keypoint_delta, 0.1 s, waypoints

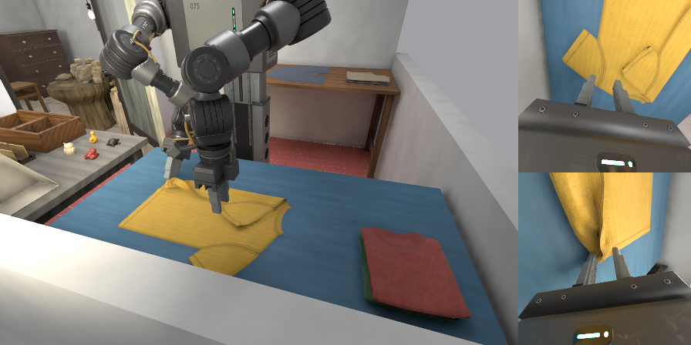R -306 494 748, -20 74 -64, -22 -67 -71, 28. L -93 385 473, 0 100 0, 30 0 95, 32. Base. Camera 527, -1 54 84, 100 1 0

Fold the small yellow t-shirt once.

R496501488500500500500500500 L500500500
